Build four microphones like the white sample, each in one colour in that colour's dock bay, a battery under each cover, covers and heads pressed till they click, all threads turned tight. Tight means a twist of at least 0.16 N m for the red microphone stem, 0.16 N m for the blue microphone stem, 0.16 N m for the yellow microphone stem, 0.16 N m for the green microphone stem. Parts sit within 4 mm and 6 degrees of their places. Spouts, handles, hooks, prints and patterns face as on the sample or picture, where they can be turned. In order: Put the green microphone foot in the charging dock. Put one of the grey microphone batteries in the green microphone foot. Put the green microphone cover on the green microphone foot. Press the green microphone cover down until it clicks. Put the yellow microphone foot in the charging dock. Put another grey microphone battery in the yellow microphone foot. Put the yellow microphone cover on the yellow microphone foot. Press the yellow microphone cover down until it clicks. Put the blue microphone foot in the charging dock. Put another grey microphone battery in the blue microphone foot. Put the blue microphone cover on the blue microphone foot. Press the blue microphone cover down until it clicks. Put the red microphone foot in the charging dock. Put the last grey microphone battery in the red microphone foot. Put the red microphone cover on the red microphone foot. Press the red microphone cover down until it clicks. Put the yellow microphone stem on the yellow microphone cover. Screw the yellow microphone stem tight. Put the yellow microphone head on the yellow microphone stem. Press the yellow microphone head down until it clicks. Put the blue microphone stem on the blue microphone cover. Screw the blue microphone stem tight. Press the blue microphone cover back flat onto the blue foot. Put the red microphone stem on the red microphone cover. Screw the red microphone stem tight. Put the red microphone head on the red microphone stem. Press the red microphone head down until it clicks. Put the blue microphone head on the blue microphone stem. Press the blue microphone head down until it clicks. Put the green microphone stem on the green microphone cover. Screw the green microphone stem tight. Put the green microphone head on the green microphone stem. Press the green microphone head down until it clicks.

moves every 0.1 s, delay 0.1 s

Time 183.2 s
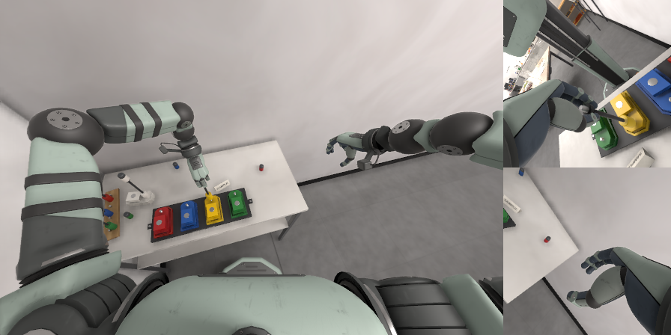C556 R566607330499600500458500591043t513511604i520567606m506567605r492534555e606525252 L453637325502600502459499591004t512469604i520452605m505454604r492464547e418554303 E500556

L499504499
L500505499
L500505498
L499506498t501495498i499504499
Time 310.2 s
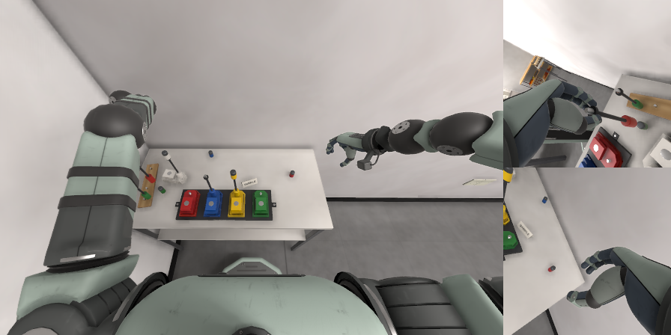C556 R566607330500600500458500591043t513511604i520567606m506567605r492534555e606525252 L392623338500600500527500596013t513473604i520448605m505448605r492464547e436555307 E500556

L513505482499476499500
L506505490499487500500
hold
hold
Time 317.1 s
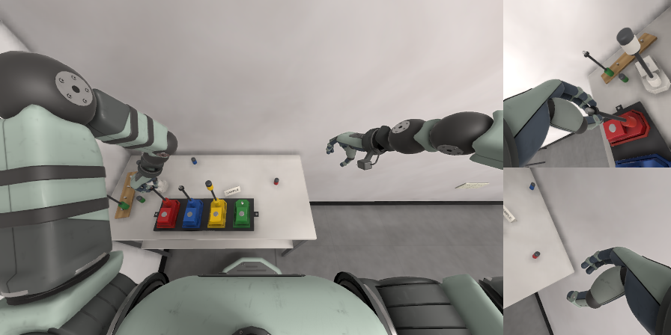C556 R566607330499600500458500591043t513511604i520567606m506567605r492534555e606525252 L408638319500600497598500519014t514474605i520448605m505449605r492464547e435530296 E500556

L499500499500559499500
L499500499500553499500
L499500499501547500500e474491484
L499501499501543500500e481492486
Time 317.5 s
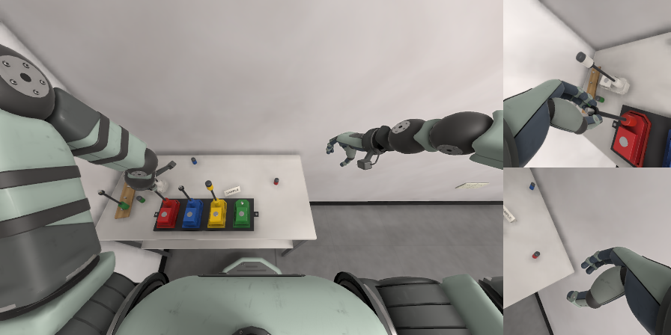C556 R566607330499600500458500591043t513511604i520567606m506567605r492534555e606525252 L408638319499600497581499442014t514474604i520448605m505448605r492464548e429524289 E500556

L500500499501541500500e480495487
L500500499500541499500e475500489
L499500499500542499500e467505487
L498500499500544499500
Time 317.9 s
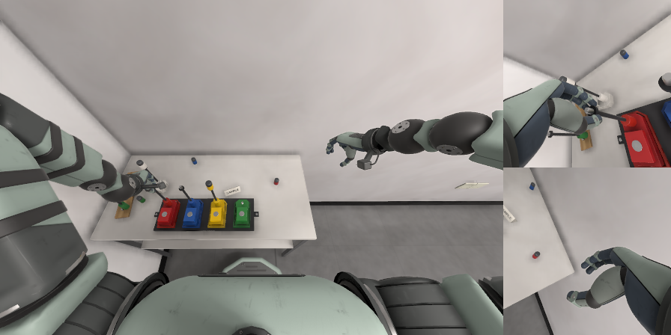C556 R566607330499600500458500591043t513511604i520567606m506567605r492534555e606525253 L409638319498600498535499406014t513474604i520448605m505448605r492464548e421522284 E500556

L498500499500547499500
L499500499500552499500
L499500499501557500500
L500500499501560500500
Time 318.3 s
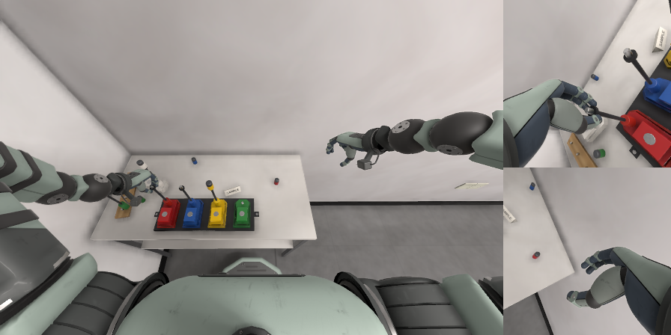C556 R566607330500600500458500591043t513511604i520567606m506567605r492534555e607525253 L409638320499600499470499405014t513474604i520448605m505448605r492464548e406525278 E500556

L499500499500560500500
L500500499500560500500
L500500498500560500500
L500500498500560500500
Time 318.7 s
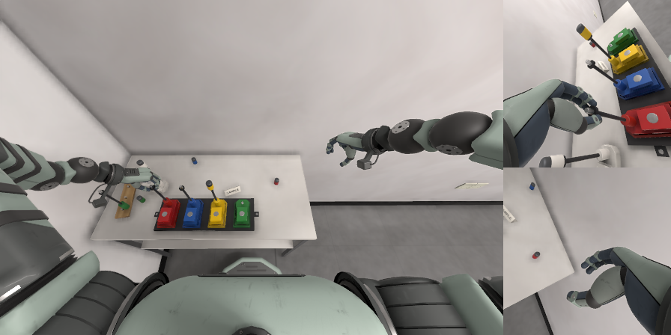C556 R566607331500600500458500591043t513511604i520567606m506567605r492534555e606525253 L409638320500600502408500460014t513474604i520448605m505448605r492464548e403534283 E500556

L500500498499559500500
L500500498499559500500
L500500498500559500500
L500500498500560500500
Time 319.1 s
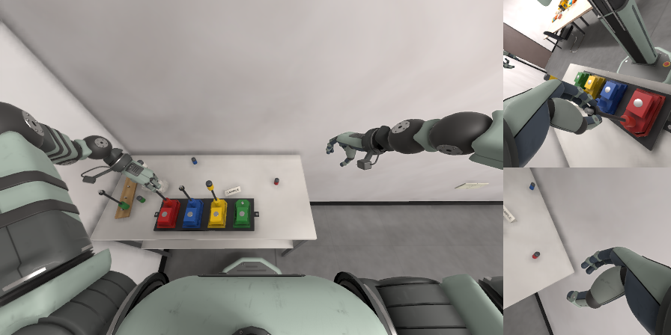C556 R566607330500600500458500591043t513511604i520567606m506567605r492534555e606525253 L409638320501600502410501543013t513474604i520448605m505448605r492464548e409543294 E500556

L500500498500559501500
L500500498500559501500
L500500498500559500500
L501500498499548500500
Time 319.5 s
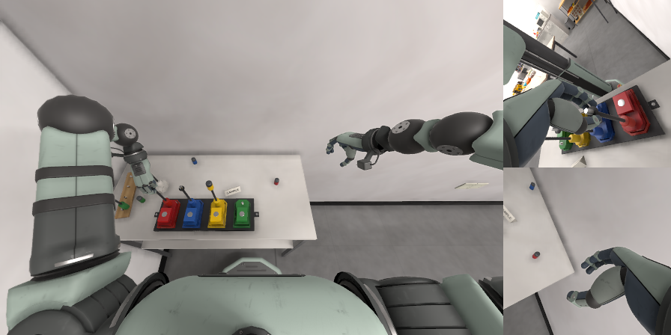C556 R566607330500600500458500591043t513511604i520567606m506567605r492534555e606525252 L408639320502600501472499596013t513474604i520449605m505448605r492464548e431550305 E500556

L501499499500532500500
L498500498500521500500e535521502
L497500498500517500500e528532502
L499500498500510499500t501493498
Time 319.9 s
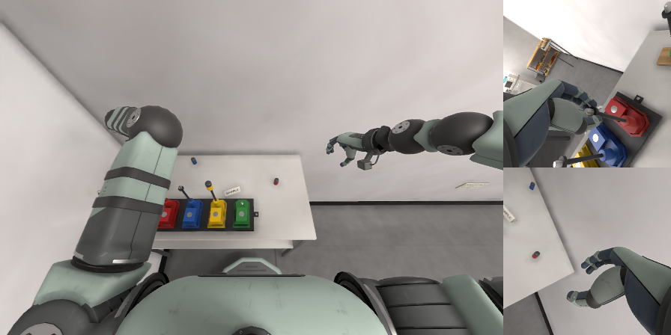C556 R566607330499600500458500591043t513511604i520567606m506567605r492534555e606525252 L407639320502600501524499597014t513474604i520449605m505448605r492464548e455558308 E500556

hold
L499499498500500500500
hold
L499500498500499500500t500495499i499502500m500502500
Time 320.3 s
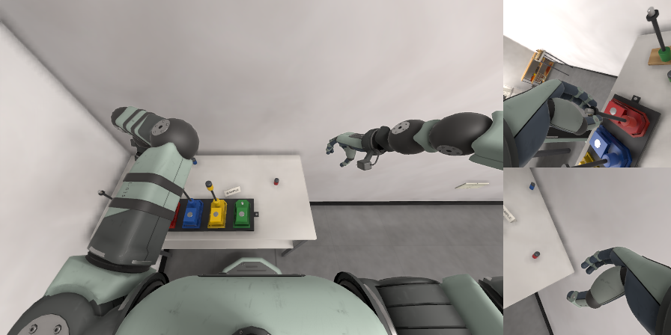C556 R566607330500600500458500591043t513511604i520567606m506567605r492534555e606525252 L408639320502600500533499594014t513475604i520449605m505448605r492464548e460564308 E500556

L499500499500495500500t500498500i500501500m500501500
L499500499500489500500t500501500i500499500m500499500e480488502
L498500498500479500500e461475500
L498500498500468500500t500501500i500499500m500499500e443470497
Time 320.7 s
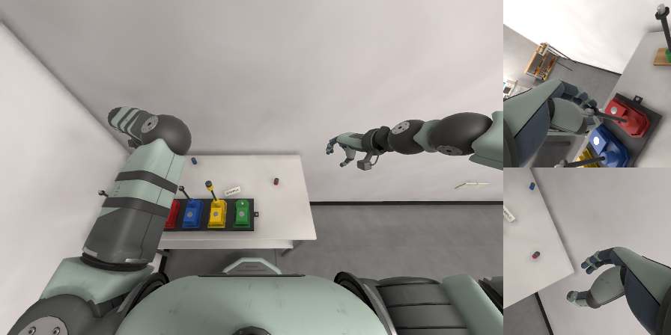C556 R566607330499600500458500591043t513511604i520567606m506567605r492534555e606525252 L408639320502600500522499597016t513476605i520448606m505448605r492464548e456562308 E500556

L498500499501455500500i500498500m500498500e423469489
L498500499501445500500t501503500i500496500m500496500
L499499499500440500500t500506500i500492500m500493500r500501502
L500499499500439500500m500493500r500501504
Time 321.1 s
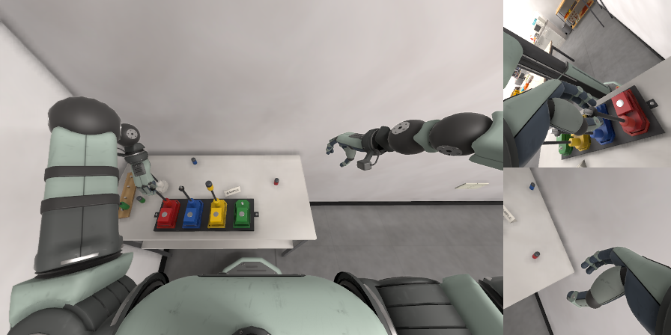C556 R566607330499600500458500591043t513511604i520567606m506567605r492534555e606525252 L408639320502600501457500590021t513478605i520445605m505445605r492464548e429550305 E500556

L501499499500439500500m500495500r500501505
L502499498500439500500m500498500r500501504e464481470
L502499498500440500500r500501504
L501499498500440500500
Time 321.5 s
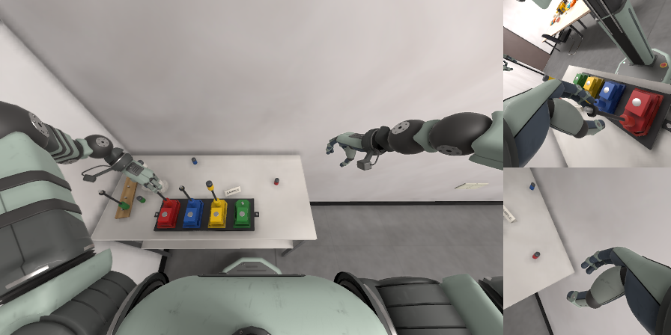C556 R566607330500600500458500591043t513511604i520567606m506567605r492534555e607525252 L409639320501600501403501525031t513483605i520440606m505439605r492466553e408543293 E500556

L499499499500440500500
L499499499500440500500
L500499499500439500500
L500499499500439500500
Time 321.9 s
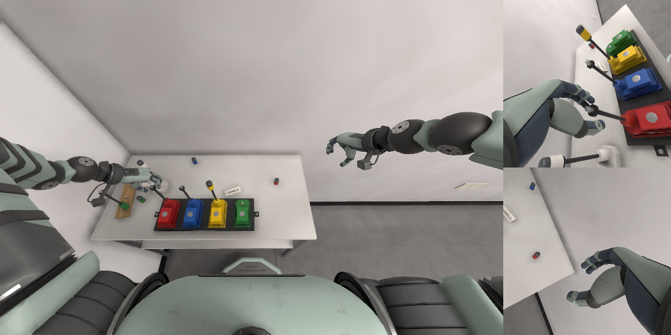C556 R566607330500600500458500591043t513511604i520567606m506567605r492534555e607525253 L409639320500600500418500443031t513483605i520439606m505439605r492466555e402533282 E500556

L500499499500440501500
L500499499500441501500
L500499499501447501500
L500500499501453501500e524490510
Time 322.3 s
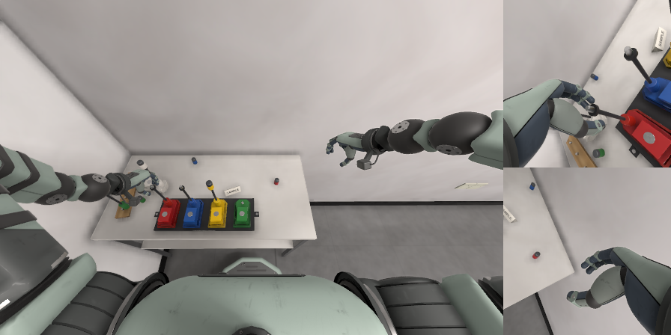C556 R566607331500600500458500591043t513511604i520567606m506567605r492534555e606525253 L409639320500600499489499401031t513483605i520439606m505439605r492466555e406525278 E500556

L500500499501457500500e521494509
L499498500501460500500e532495516
L498498499500462500500
L500499499500461500500e551503527
